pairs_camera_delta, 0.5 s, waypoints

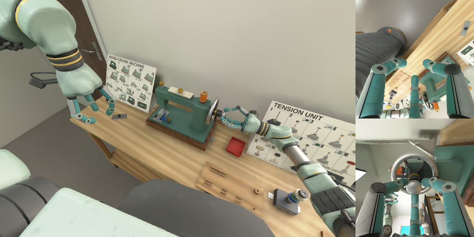R 222 -14 668, -88 -36 32, -25 91 34, 34, tips 0 -26 146, 22 12 146, -20 12 147. L -239 -18 424, 0 67 74, -65 -56 51, 40, tips 0 28 146, 24 -14 147, -24 -14 146. Base. Head 19 48. Camera 700, 0 -67 -74

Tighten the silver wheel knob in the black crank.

R: position x=+0 y=+0 z=+0 rotation rx=+53.5 ry=+22.0 rz=-20.0 grip=-5 thumb thumb_x=+0 thumb_y=+2 thumb_z=+0 index index_x=-1 index_y=-1 index_z=+0 middle middle_x=+3 middle_y=-2 middle_z=-1 | L: position x=+0 y=+0 z=+0 thumb thumb_x=+0 thumb_y=-1 thumb_z=+0 index index_x=+0 index_y=+0 index_z=+0 middle middle_x=+1 middle_y=+0 middle_z=+0 | base forward=+0 left=+0 turn_left=+0.0
